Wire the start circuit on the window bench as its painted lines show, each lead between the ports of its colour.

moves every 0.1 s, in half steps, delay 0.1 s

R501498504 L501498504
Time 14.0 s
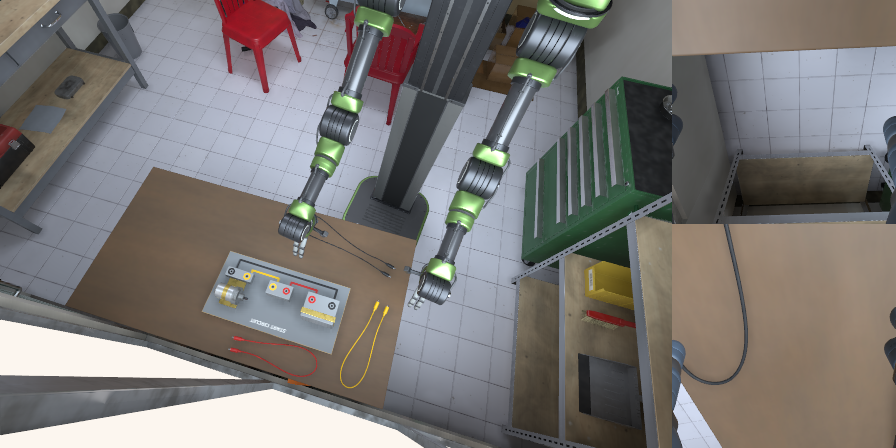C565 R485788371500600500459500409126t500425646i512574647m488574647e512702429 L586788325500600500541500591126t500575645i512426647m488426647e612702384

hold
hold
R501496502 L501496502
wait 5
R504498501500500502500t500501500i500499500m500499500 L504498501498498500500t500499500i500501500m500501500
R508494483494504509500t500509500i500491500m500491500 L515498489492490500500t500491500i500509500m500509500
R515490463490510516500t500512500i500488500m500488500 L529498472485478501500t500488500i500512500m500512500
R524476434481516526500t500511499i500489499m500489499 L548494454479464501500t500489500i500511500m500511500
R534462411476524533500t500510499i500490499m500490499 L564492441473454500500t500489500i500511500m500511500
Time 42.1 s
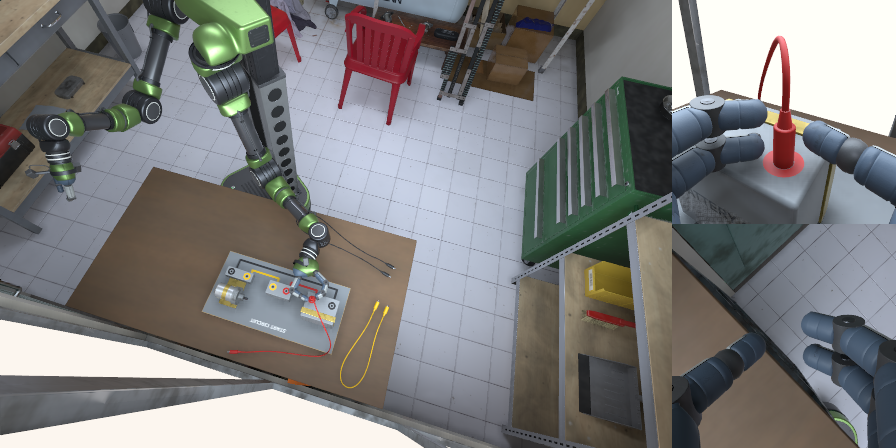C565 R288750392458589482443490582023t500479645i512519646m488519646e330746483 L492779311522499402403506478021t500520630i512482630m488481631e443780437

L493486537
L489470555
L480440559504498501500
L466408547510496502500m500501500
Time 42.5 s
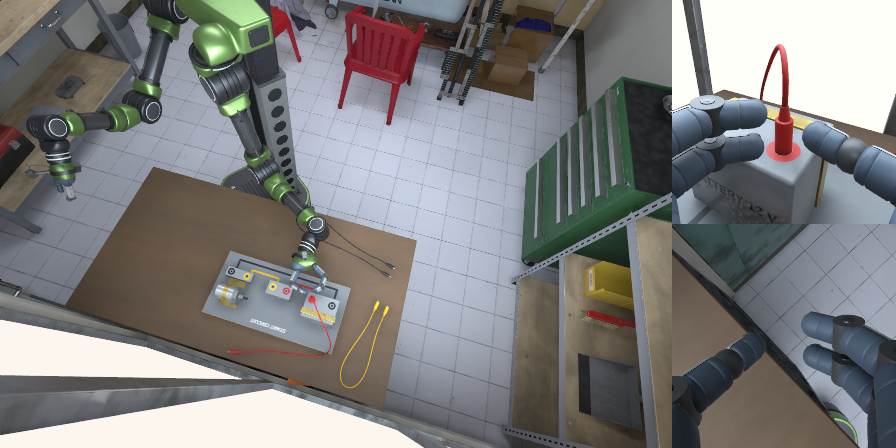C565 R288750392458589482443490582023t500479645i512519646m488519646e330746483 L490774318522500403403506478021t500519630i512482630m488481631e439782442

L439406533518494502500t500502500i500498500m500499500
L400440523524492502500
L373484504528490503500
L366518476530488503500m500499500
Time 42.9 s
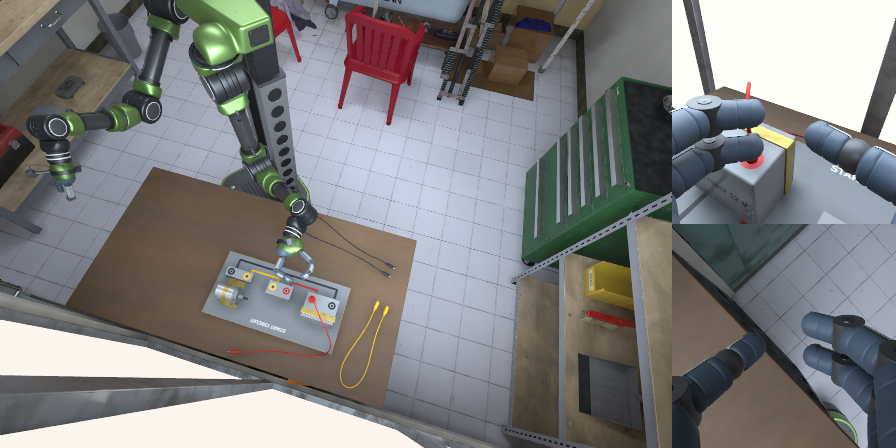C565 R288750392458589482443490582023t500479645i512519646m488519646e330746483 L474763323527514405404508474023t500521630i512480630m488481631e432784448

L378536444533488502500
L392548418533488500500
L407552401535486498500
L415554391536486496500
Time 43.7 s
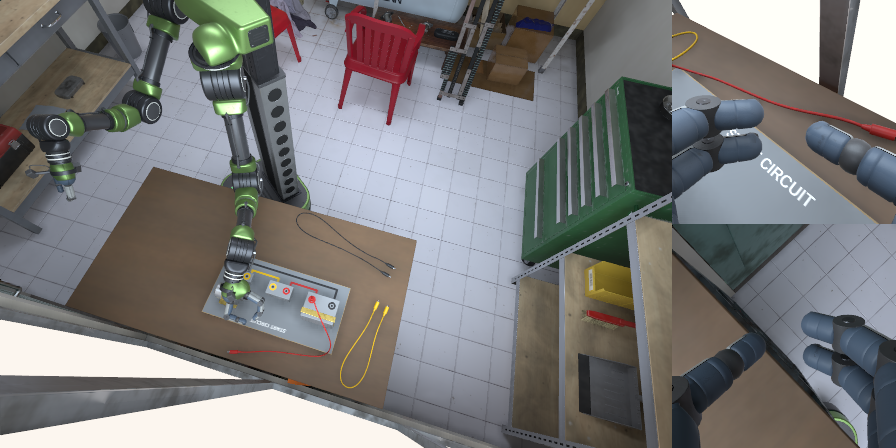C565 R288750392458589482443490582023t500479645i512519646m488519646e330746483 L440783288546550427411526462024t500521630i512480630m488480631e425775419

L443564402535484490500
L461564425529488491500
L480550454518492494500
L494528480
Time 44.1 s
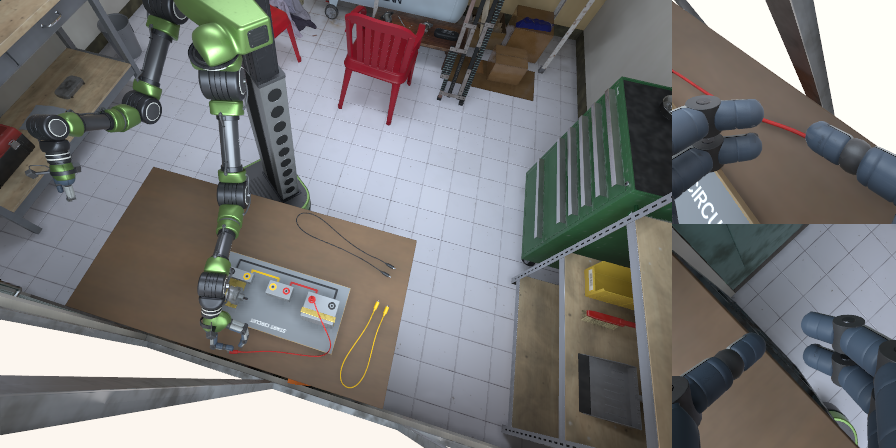C565 R288750391458589482443490582023t500479645i512519646m488519646e330746483 L432795273555559441416539461024t500521630i512480630m488480631e419762399

hold
L501500502502500500500
L501496502
hold
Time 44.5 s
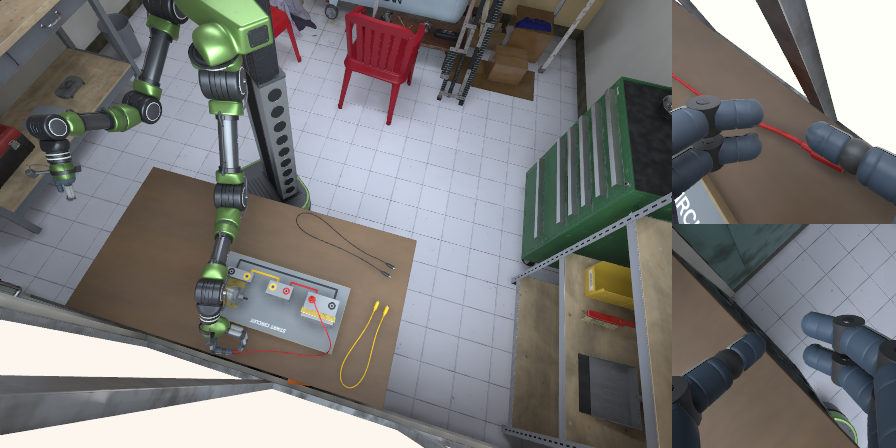C565 R288750392458589482443490582023t500479645i512519646m488519646e330746483 L432796272556560443417540461024t500521630i512480630m488480631e419760398

hold
hold
hold
L503498503
hold
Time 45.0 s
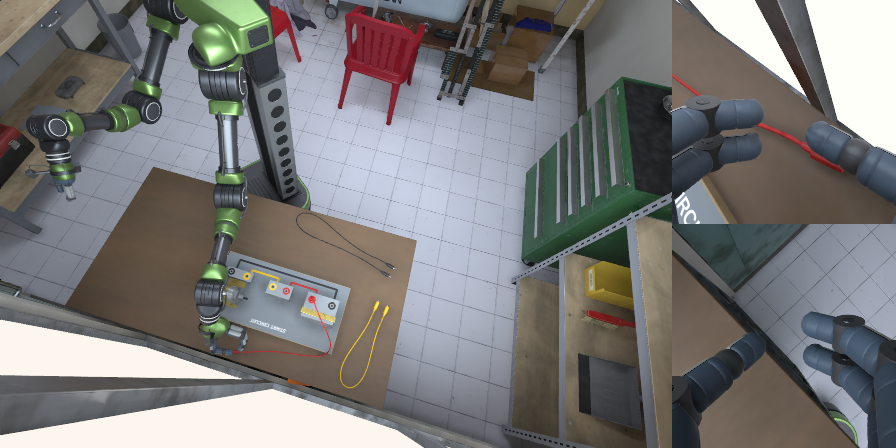C565 R288750392458589482443490582023t500479645i512519646m488519646e330746483 L432796272555560443417540461024t500521630i512480630m488480631e419760398

hold
L500498502
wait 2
L498518493
L494538482
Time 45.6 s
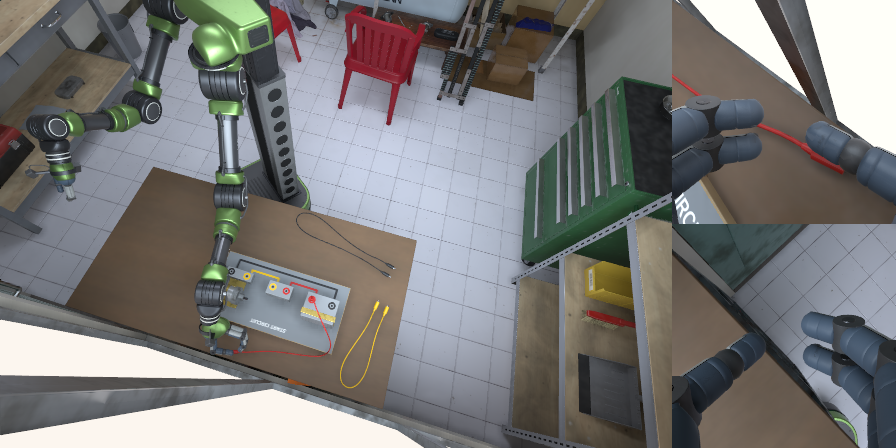C565 R288750392458589482443490582023t500479645i512519646m488519646e330746483 L432796272556560443417540461024t500521630i512480630m488480631e419760397

L494546482
L497538489
L498528500
L499516504
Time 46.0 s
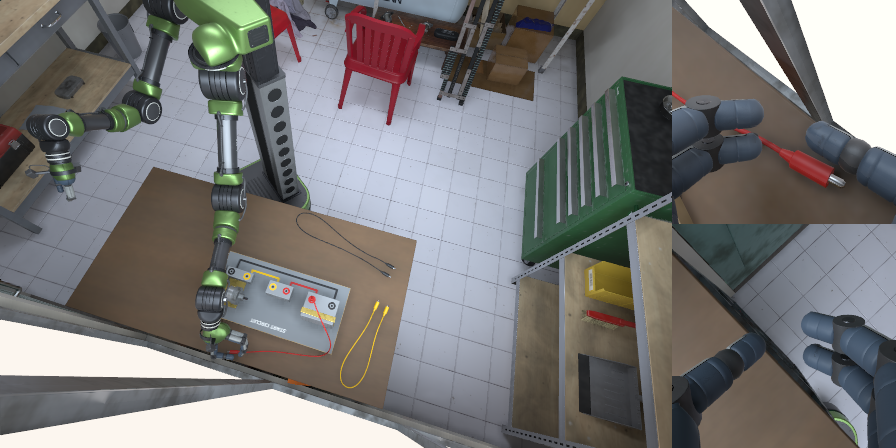C565 R288750391458589482443490582023t500479645i512519646m488519646e330746483 L431804269556560443417540461024t500521630i512480630m488480631e419757394

L501506506
L502500509
L506498518
L509496529
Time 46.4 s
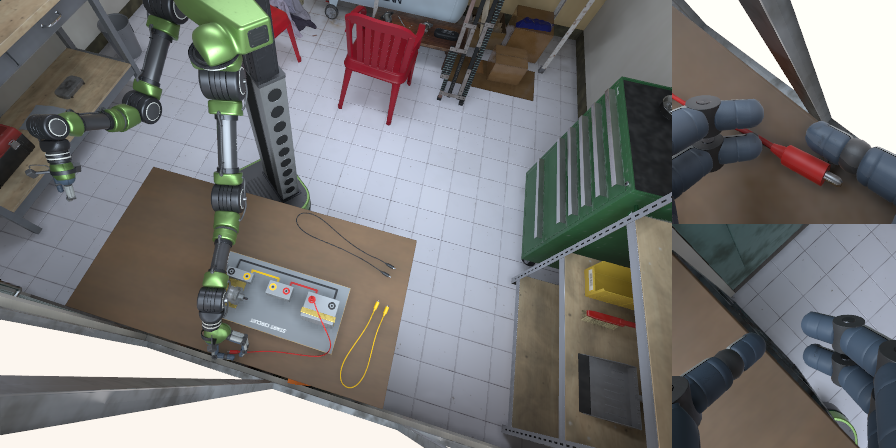C565 R288750392458589482443490582023t500479645i512519646m488519646e330746483 L431806269555560443417540461024t500521630i512480630m488480631e419758395

L511498538
L513496538
L510498535
L509498529
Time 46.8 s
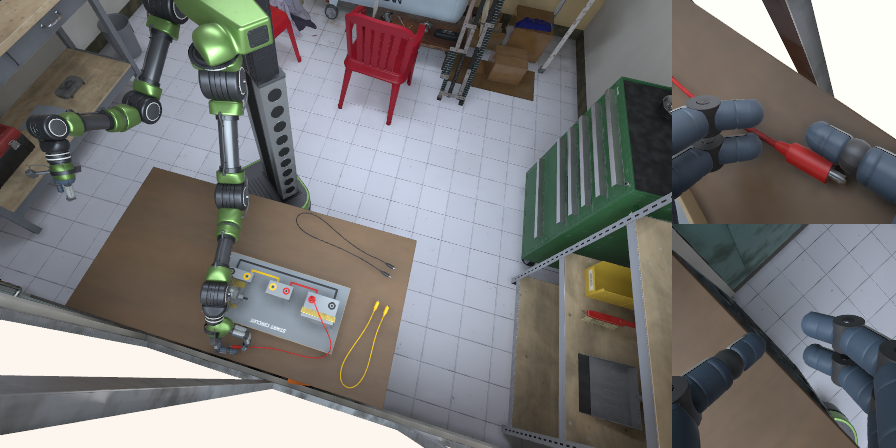C565 R288750392458589482443490582023t500479645i512519646m488519646e330746483 L433806275555560443417539461024t500521630i512480630m488480631e420764402

hold
L502494509
L500484500
L499474498
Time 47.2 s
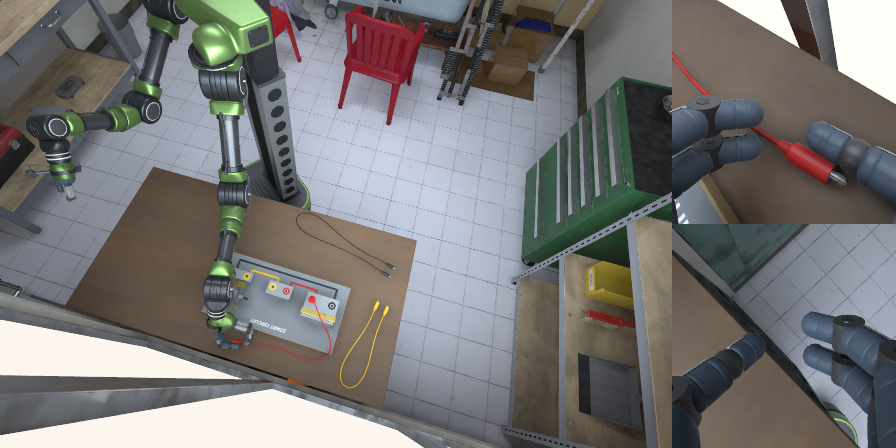C565 R288750392458589482443490582023t500479645i512519646m488519646e330746483 L434806278555560443417539461024t500521630i512480630m488480631e420765403

L499462498500500502500
L500456502501498506500
L505460505504492519500
L508468508505486530500
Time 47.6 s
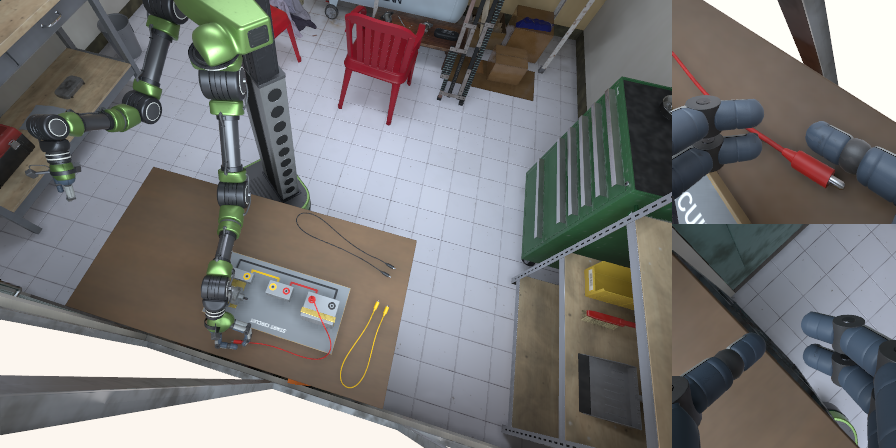C565 R288750392458589482443490582023t500479645i512519646m488519646e330746483 L433800277554562443416538461024t500521630i512480630m488480631e421764402

L514474512506478543500
L517480516507474549500
L516482518506468551500
L518484519509462549500
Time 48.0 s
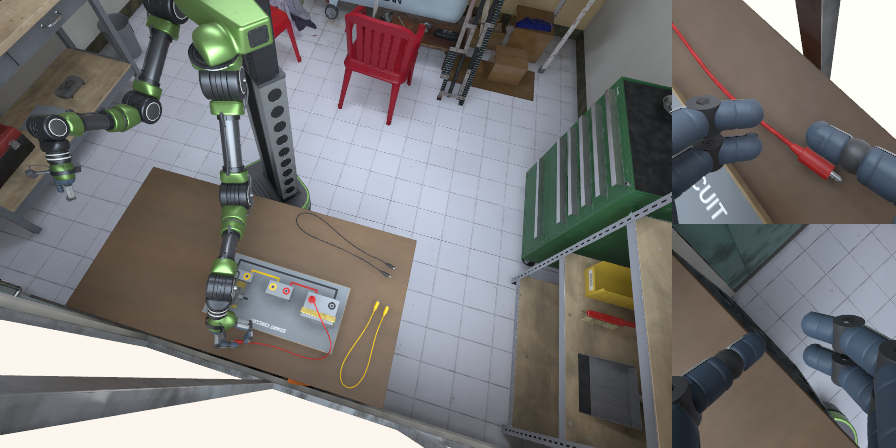C565 R288750392458589482443490582023t500479645i512519646m488519646e330746483 L435796279543577453415517450024t500521630i512480630m488480631e424763400

L514486520510458546500
L512486519512456542500
L501486513515454539500
L493486504518452537500
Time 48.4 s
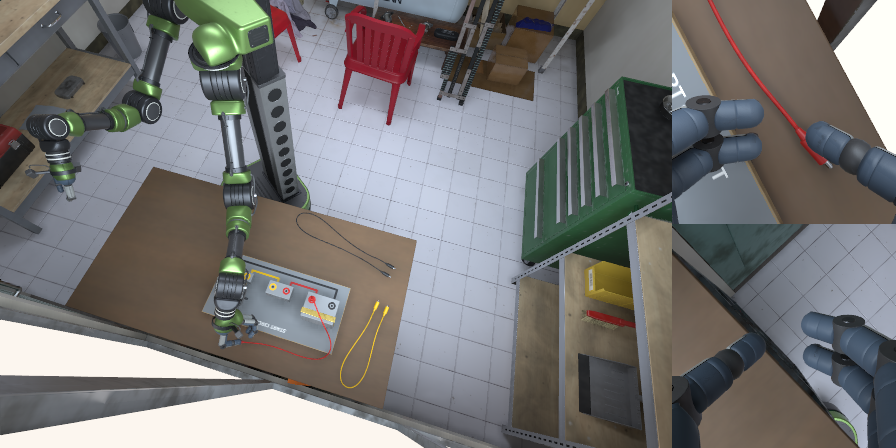C565 R288750392458589482443490582023t500479645i512519646m488519646e330746483 L437795283530590468429498430024t500521630i512480630m488480631e427760397

L486490499522452536500
L485492494522454536500
L485492492523456534500
L487492493521460532500
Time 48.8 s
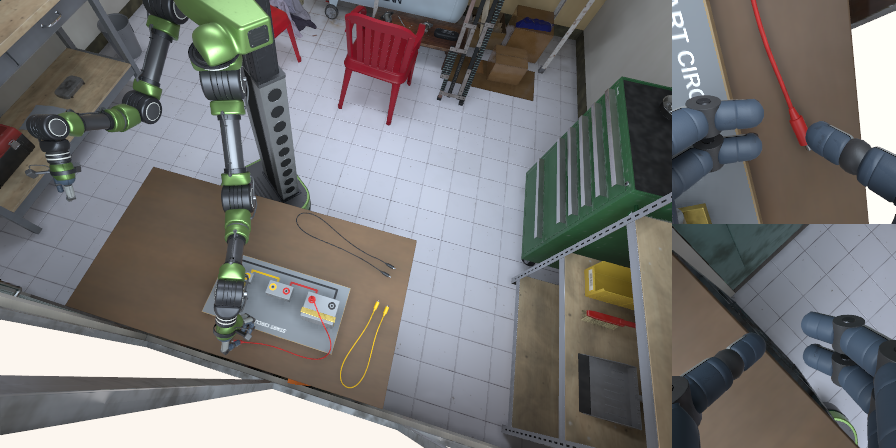C565 R288750392458589482443490582023t500479645i512519646m488519646e330746483 L435793282515598487453496412024t500521630i512480630m488480631e428751389

L483492494517468525500
L479492493512478517500
L481494495508488510500
hold
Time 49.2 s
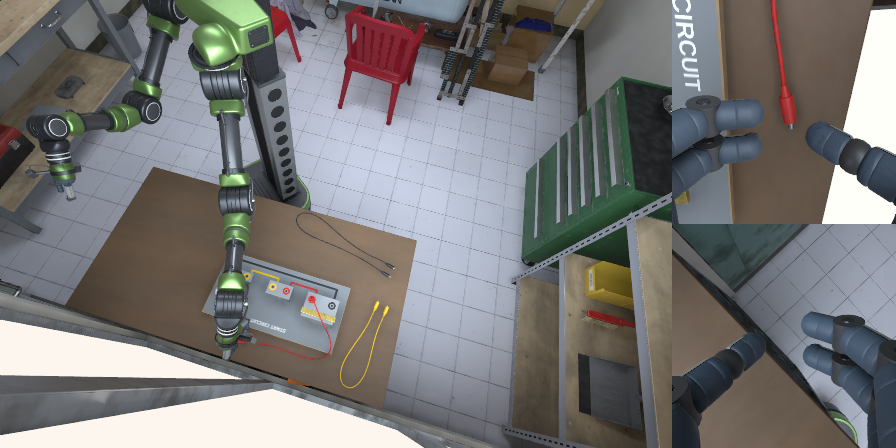C565 R288750392458589482443490582023t500479645i512519646m488519646e330746483 L431793281501600499471500404024t500521630i512480630m488480631e428743384

hold
hold
hold
L499536504498486500500
L497572505498474500500
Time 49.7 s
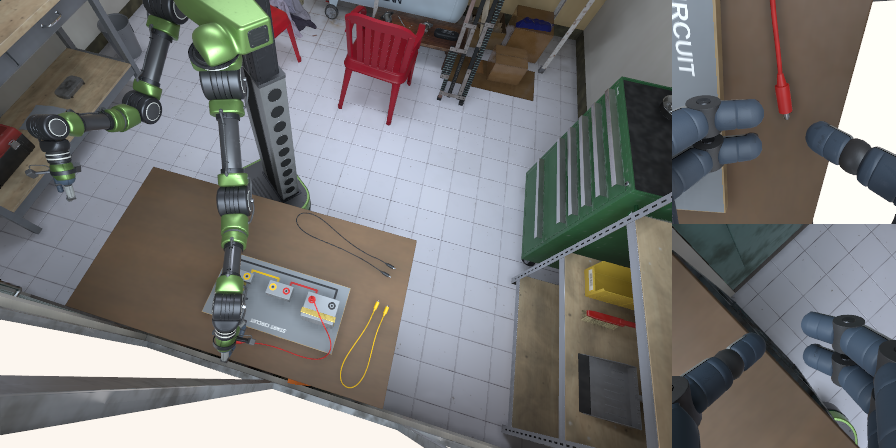C565 R288750392458589482443490582023t500479645i512519646m488519646e330746483 L430793280500600500473500404024t500521630i512480630m488480631e428743384

L496586507498476500500
L499566506
L499544504
L501528504
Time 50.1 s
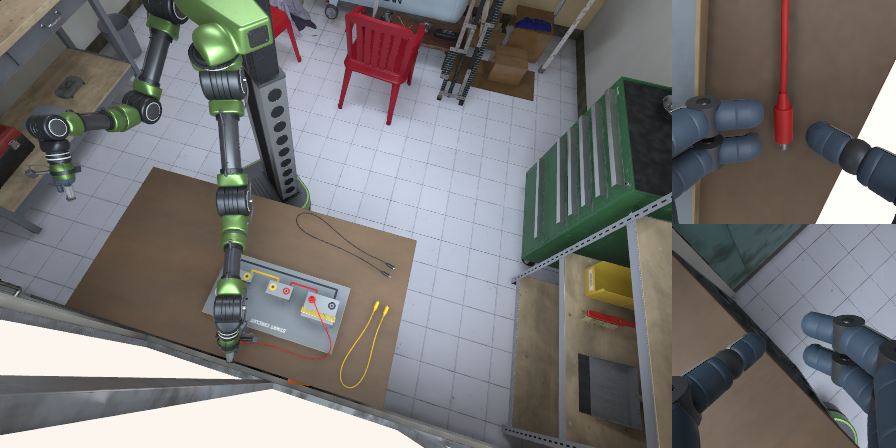C565 R288750392458589482443490582023t500479645i512519646m488519646e330746483 L430807281500600500485500401024t500521630i512480630m488480631e427745385

L501514504
L499508504
hold
hold
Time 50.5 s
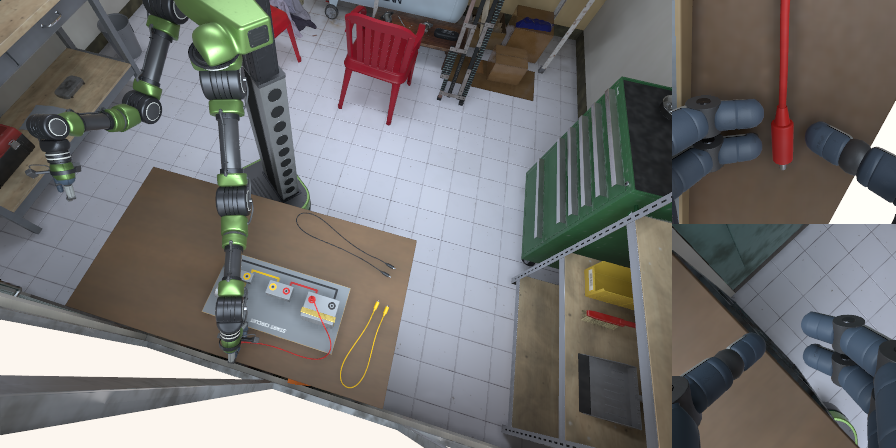C565 R288750392458589482443490582023t500479645i512519646m488519646e330746483 L430809280500600499485499401023t500521629i512480630m488480631e427745385

hold
Lt500497501i500504500m500504500
Lt500496501i500505500m500505500
L501504506m500505500
Lt500496501i500505500m500505500
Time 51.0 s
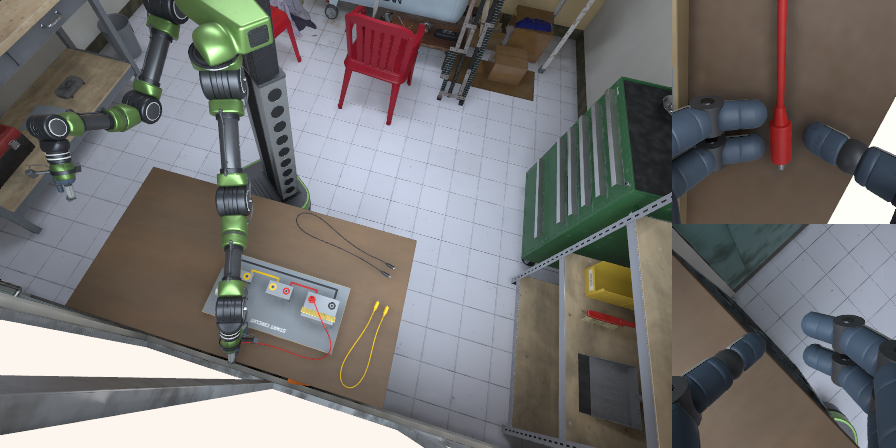C565 R288750392458589482443490582023t500479645i512519646m488519646e330746483 L430809280500600499485499401017t500518629i512484630m488484631e427745385

Lt500496501i500505500m500505500
Lt500496501i500505500m500505500
Lt500496501i500505500m500505500
Lt500500501i500500499m500501499
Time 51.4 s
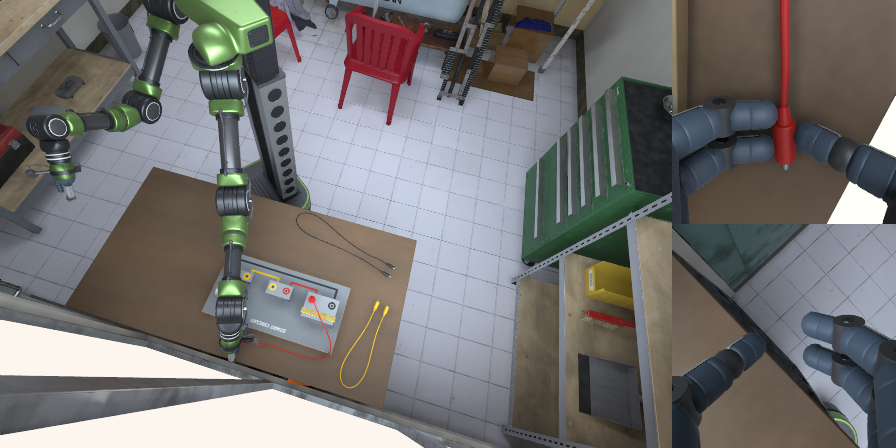C565 R288750392458589482443490582023t500479645i512519646m488519646e330746483 L430809280500600499485499401008t500514629i512489631m488488631e427745385

Lt500495497i500503498m500504497
Lt500490493i500507496m500507495
Lt500488491i500509495m500510494
Lt500488493i500509495
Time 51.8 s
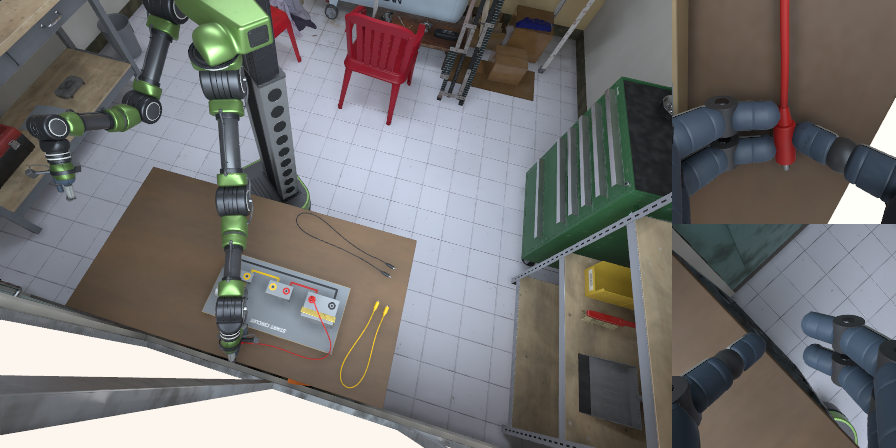C565 R288750392458589482443490582023t500479645i512519646m488519646e330746483 L430810280500600499485499401006t500512628i512490630m488489630e427745385

Lt500489494
hold
hold
L501490506
L501480506498500500500
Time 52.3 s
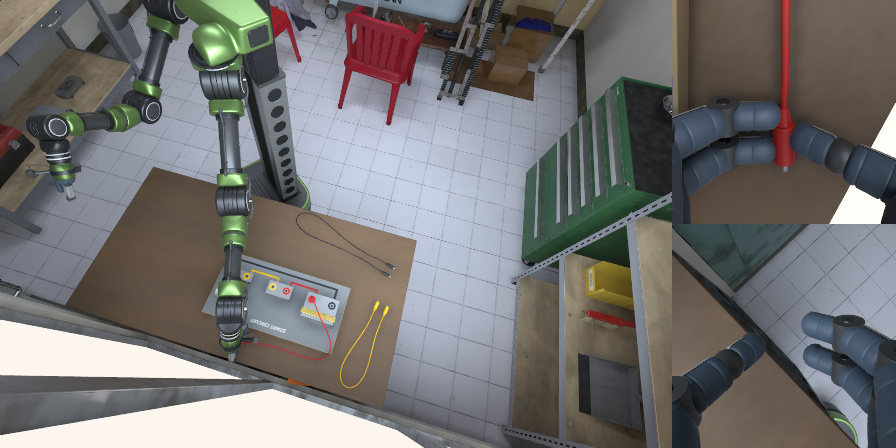C565 R288750392458589482443490582023t500479645i512519646m488519646e330746483 L430810280500600499485500401005t500511627i512490629m488489630e427745385

L501464504486500499500
L501454506472502497500
L500450510462512495500
L500450510457524490500
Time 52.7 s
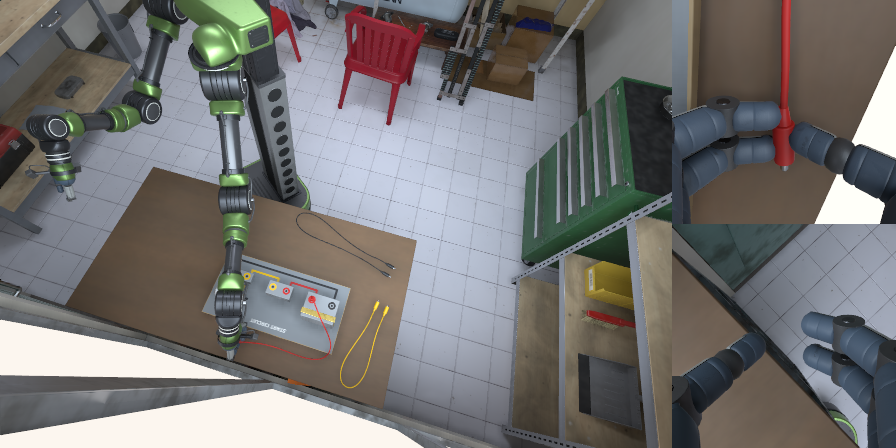C565 R288750392458589482443490582023t500479645i512519646m488519646e330746483 L430803281502599486482486403005t500511627i512490630m488489630e427755393

L500448508457534483500
L500446508456536479500
L502444511455536475500
L505442514455534473500
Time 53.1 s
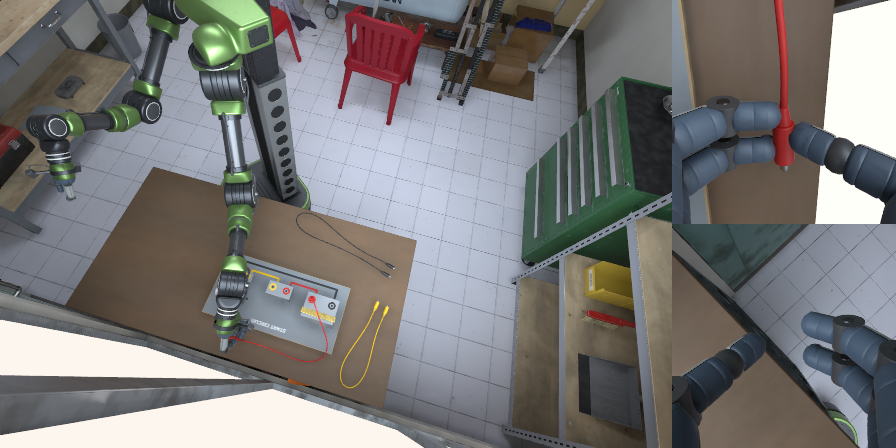C565 R288750392458589482443490582023t500479645i512519646m488519646e330746483 L430794281507591458459465416005t500511627i512490630m488489630e426766404

L510440517456532471500
L514438520454528468500
L517438525455526466500
L520438527455524464500
